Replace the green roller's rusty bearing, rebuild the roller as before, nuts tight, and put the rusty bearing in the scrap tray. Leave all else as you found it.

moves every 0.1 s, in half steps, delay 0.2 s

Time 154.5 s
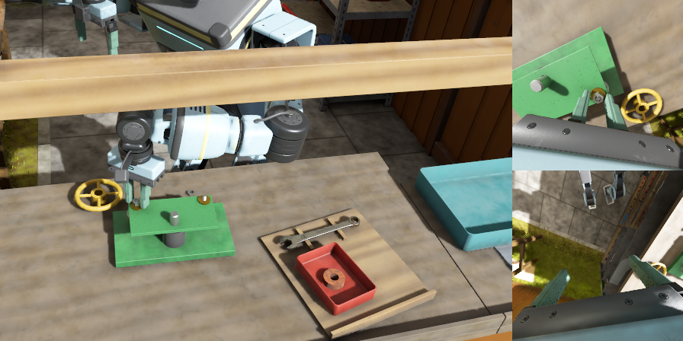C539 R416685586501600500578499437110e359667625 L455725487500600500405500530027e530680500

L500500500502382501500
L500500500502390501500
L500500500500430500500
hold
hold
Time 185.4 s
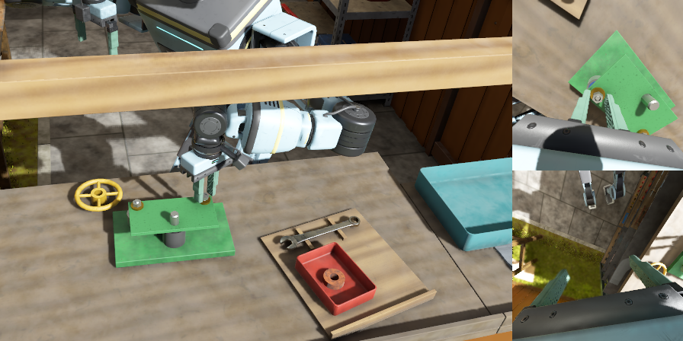C539 R416685586501600500578499437110e360667625 L491725495500600500428500430025e567679508

L500500500500508500500
L500500500500548500500
L500500500498592499500
L500500500498612499500
L500500500498616499500e500496500
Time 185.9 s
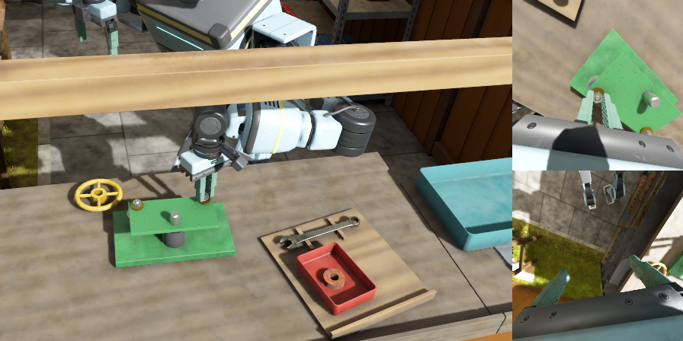C539 R416685586501600500578499437110e359667625 L491725495500600500419500442016e567680508

L500500500498618499500
L502500501498618499500
L502500501498618499500
L502500501498616499500
L502500501500618497500e498496499
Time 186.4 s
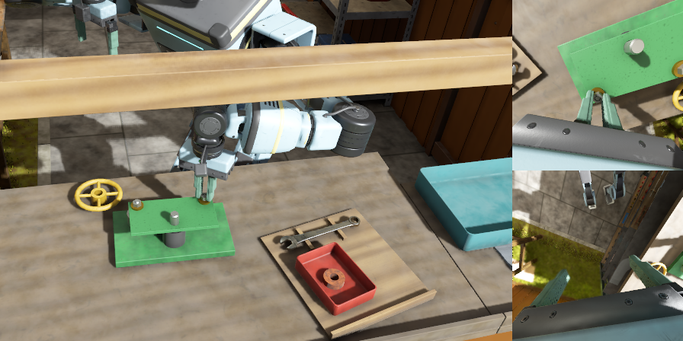C539 R416685586501600500578499437110e359667625 L491725495500600500410500544016e567680508

L502500501500618497500
L503500500498618499500
L503500500498618499500
L503500500498616499500e502494501
L503500500498618499500
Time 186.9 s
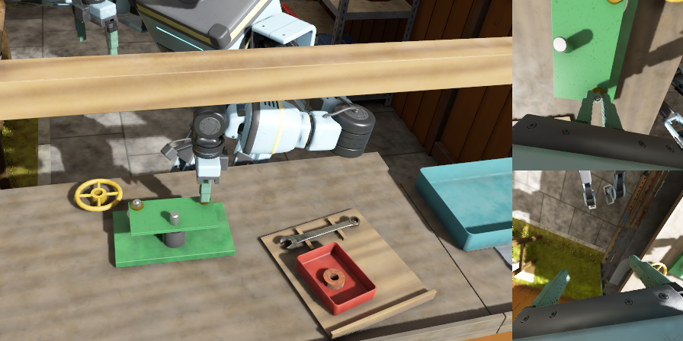C539 R416685586501600500578499437110e359667625 L491725495500600500497500600016e567680508

L501500498498618499500
L501500498498616499500
L501500498498618499500
L501500498498616499500
L501500498498618499500e500496500
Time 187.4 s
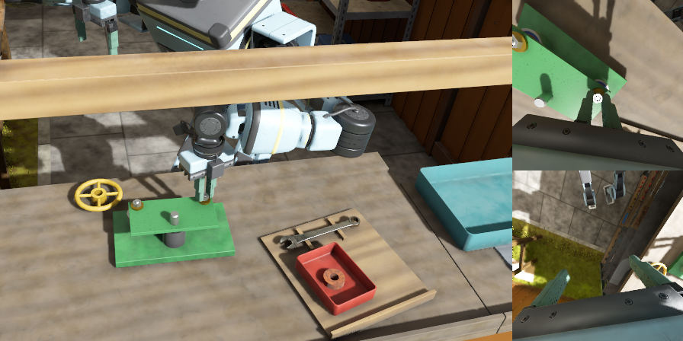C539 R416685586501600500578499437110e360667625 L491725495499600500587500549016e567680508

L501500498498618499500
L501500498498616499500
L501500498498618499500
L501500498498616499500
L501500498497608500500e502494501
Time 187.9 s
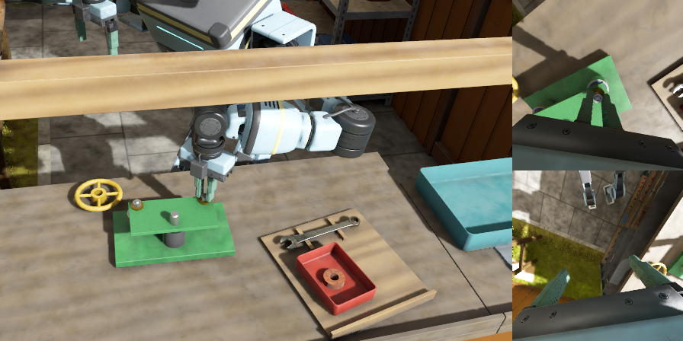C539 R416685586501600500578499437110e359667625 L491725495500600501583501445016e567681508

L500500500497570500500
L500500500498526499500
hold
hold
L500500500500500500511
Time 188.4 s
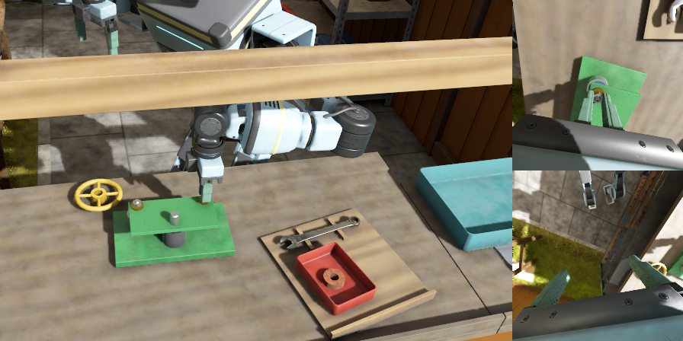C539 R416685586501600500578499437110e359667625 L491725495500600500525500403016e567680508

hold
hold
hold
L500500500500474500500
L500500500500428500500
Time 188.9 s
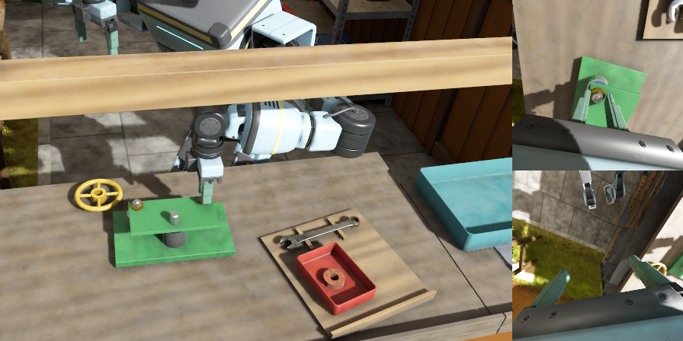C539 R416685586501600500578499437110e359667625 L491725495500600500524500403027e567680508

L500500500500396500500
L500500500502384501500
L500500500502382501500
L500500500502382501500e500496500
L500500500500384500500
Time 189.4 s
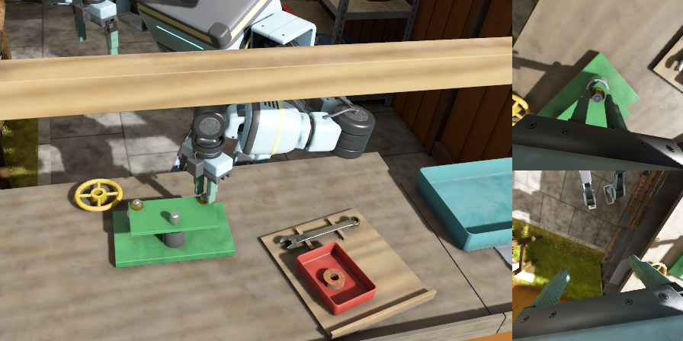C539 R416685586501600500578499437110e359667625 L491725495500600500579500439027e566681508

L500500500500382500500
L500500500499384502500
L500500500500384503500e502496501
L500500500502382501500
L500500500502382501500
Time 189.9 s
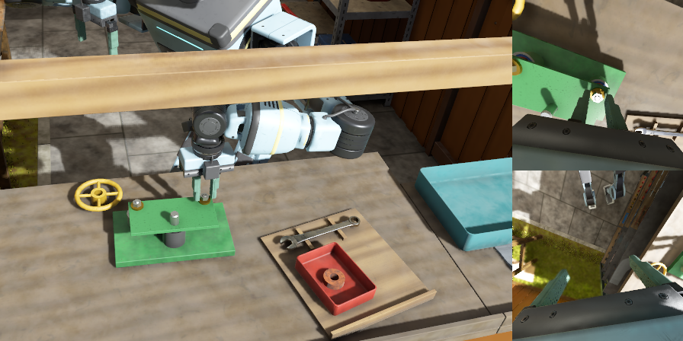C539 R416685586501600500578499437110e360667625 L491725495500600500590500543027e566681508

L500500500502384501500
L500500500502382501500e502494501
L500500500500382500500
L500500500500384500500
L500502500502382501500
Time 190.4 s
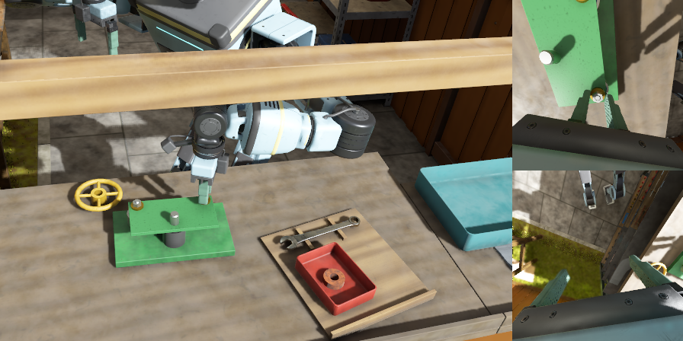C539 R416685586501600500578499437110e360667625 L491725495500600500504500600027e567680508

L501500498502382501500
L500500500500382500500e498496499
L500500500500384500500
L500498500502382501500
L500498500502382501500
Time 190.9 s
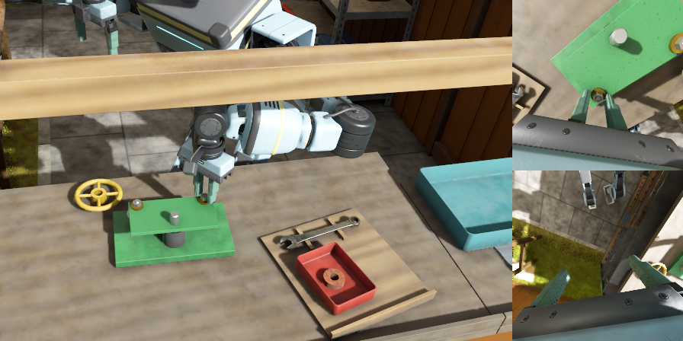C539 R416685586501600500578499437110e359667625 L491725495500600500413500550027e567680508

L500500500502384501500e502492501
L500502500500384500500
L500500500500408500500
L499502502500454500500
L500500500500488500500
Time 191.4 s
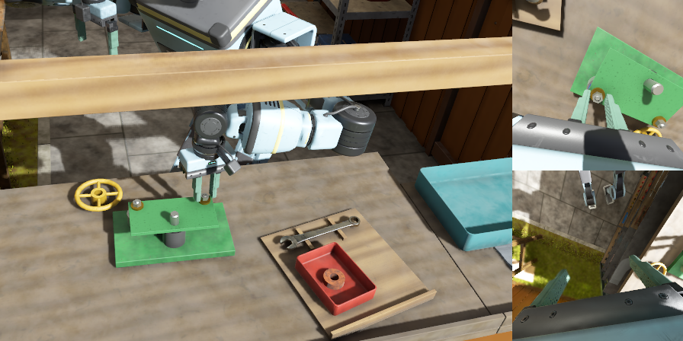C539 R416685586501600500578499437110e360667625 L491725495500600500415500447027e567679508

hold
hold
L500500500500500500473
hold
hold
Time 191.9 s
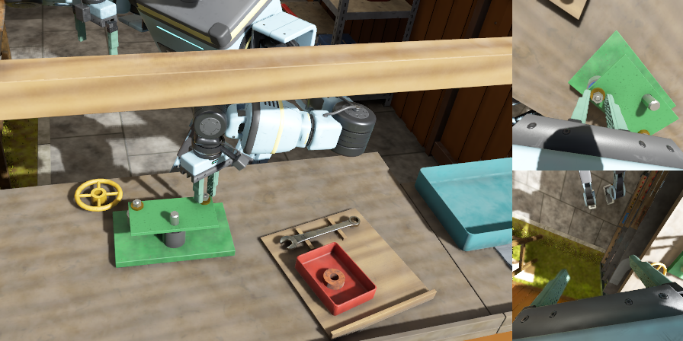C539 R416685586501600500578499437110e359667625 L491725495500600500428500430027e567679508

hold
L500500500500526500500
L500500500500572500500
L500500500500606500500
L500500500498616499500
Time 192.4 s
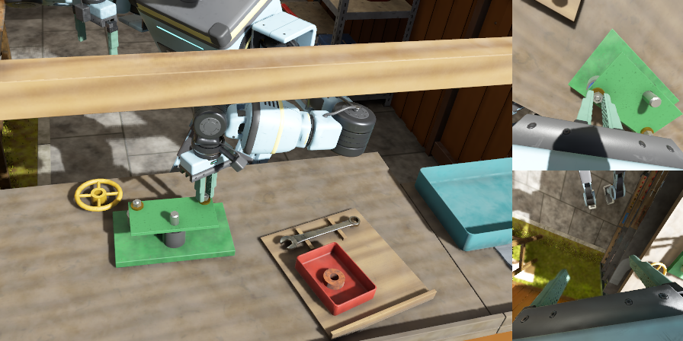C539 R416685586501600500578499437110e359667625 L491725495500600500419500442016e567679508

L500500500498618499500e500496500
L502500501498618499500
L502500501498618499500
L502500501498616499500
L502500501500618497500
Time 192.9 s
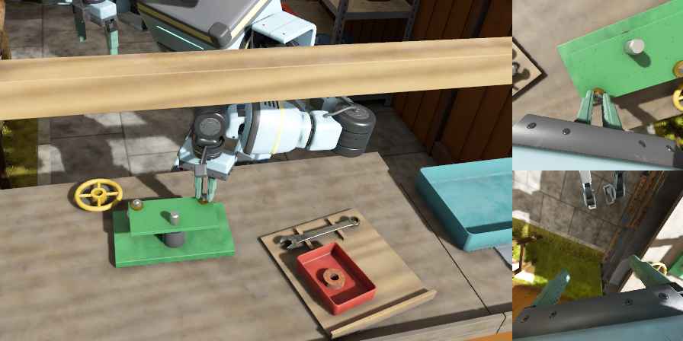C539 R416685586501600500578499437110e359667625 L491725495500600500410500543016e567680508

L502500501500618497500e498496499
L502500501498618499500
L503500500498618499500
L503500500498618499500
L503500500498616499500
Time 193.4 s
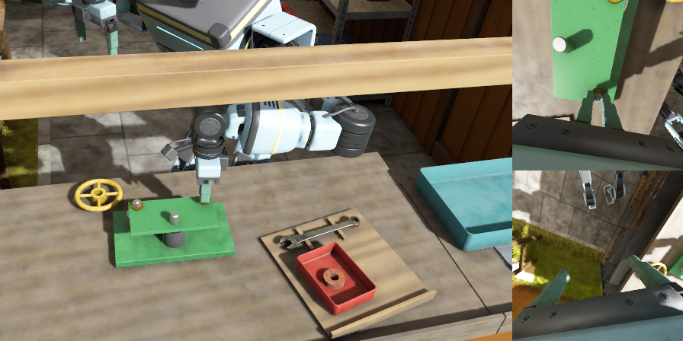C539 R416685586501600500578499437110e359667625 L491725495500600500497500600016e567680508

L503500500498616499500e500498500
L503500500498618499500
L501500498498618499500
L501500498498618499500e500498500
L501500498498616499500
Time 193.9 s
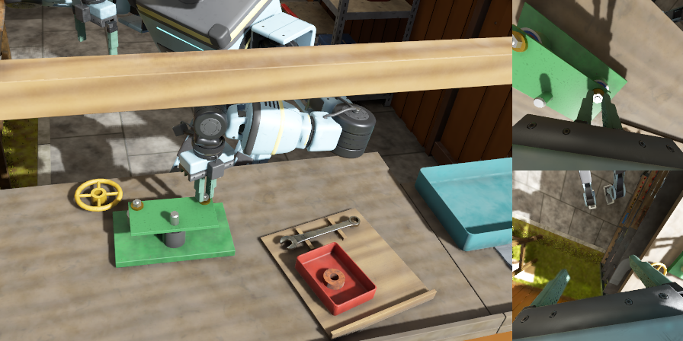C539 R416685586501600500578499437110e359667625 L491725495499600500587500548016e567681508

L501500498497616498500
L501500498497616498500
L501500498498618499500e500496500
L501500498498618499500
L501500498498618499500
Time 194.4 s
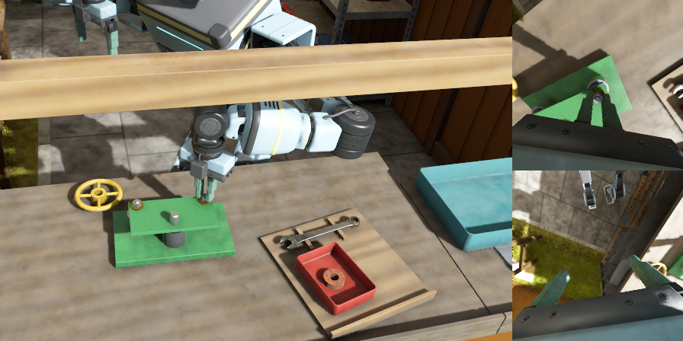C539 R416685586501600500578499437110e360667625 L491725495500600500584500445016e567681508

L501500498498592499500
L500500500498546499500
hold
hold
L500500500500500500511
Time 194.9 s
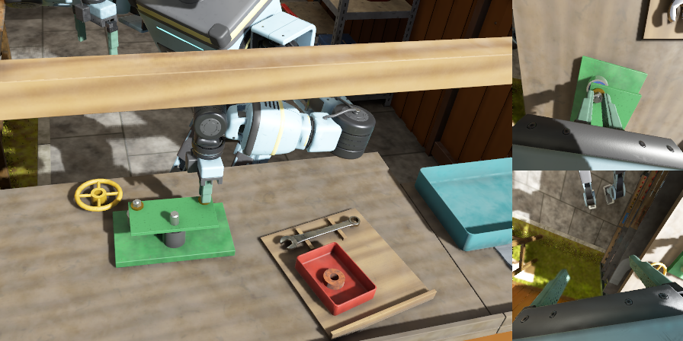C539 R416685586501600500578499437110e359667625 L491725495500600500524500403016e567681508

hold
hold
hold
L500500500500490500500
L500500500500450500500
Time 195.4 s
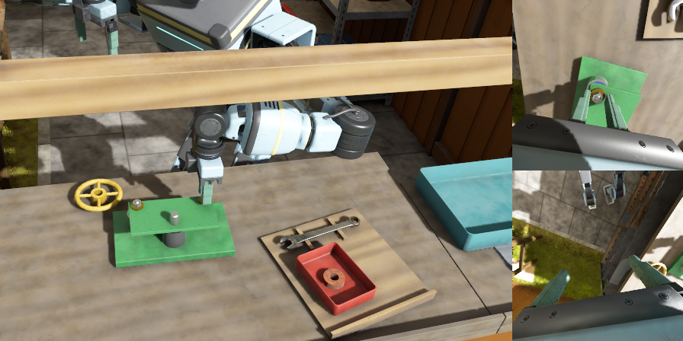C539 R416685586501600500578499437110e359667625 L491725495500600500524500403027e567681508

L500500500500408500500
L500500500502388501500e502496501
L500500500502384501500
L500500500502384501500
L500500500500384500500
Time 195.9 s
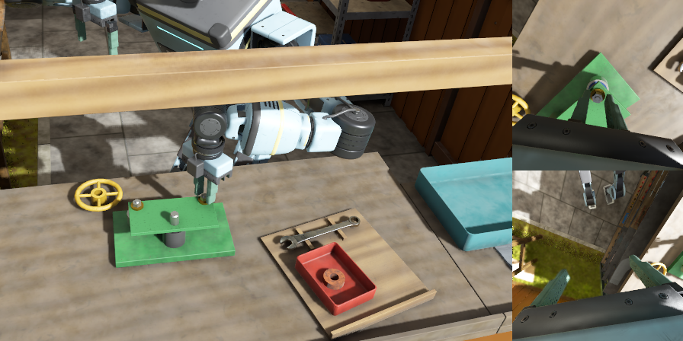C539 R416685586501600500578499437110e360667625 L491725495500600500580500439027e567681508

L500498500500382500500e498496499
L500500500502382501500
L500500500502380501500
L500500500502382501500e502494501
L500500500500382500500
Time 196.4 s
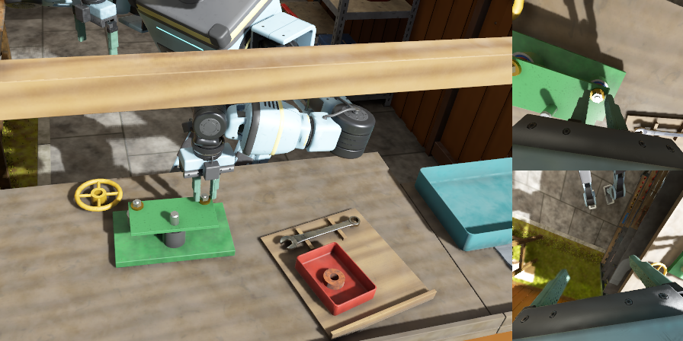C539 R416685586501600500578499437110e359667625 L491725495500600500591500542027e567681508

L500500500500384500500
L500502500502384501500
L500500500500382503500
L500500500500382500500e504494501
L500500500500384500500
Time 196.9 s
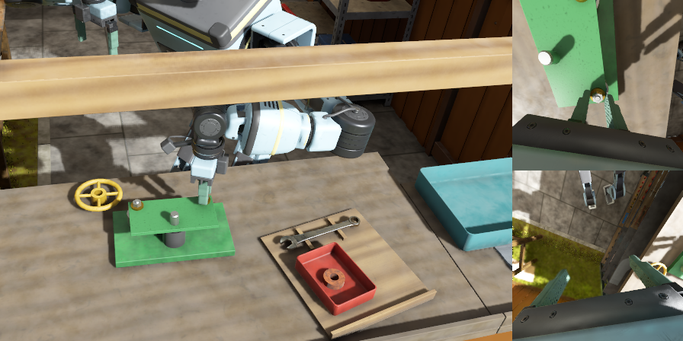C539 R416685586501600500578499437110e359667625 L491725495500600500504500600027e567680508

L498498499500382500500
L500500500502382501500
L500500500502382501500
L500500500502384501500e502494501
L500500500500382500500
